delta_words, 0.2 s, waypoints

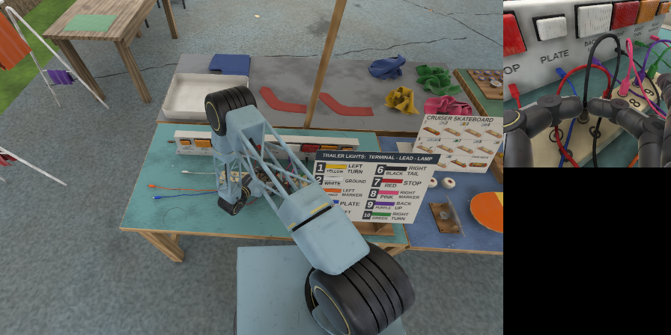R 84 997 625, 62 31 72, 75 3 -66, 4, tips 0 -17 158, 30 95 177, 0 10 161, -30 95 176. Base. Head -2 57. Camera 1910, 0 83 55, 100 0 0

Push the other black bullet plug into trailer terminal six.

R down 5 away 4 tipaway 0 close 4t500510494i500500500m500483490r500500501 E500500
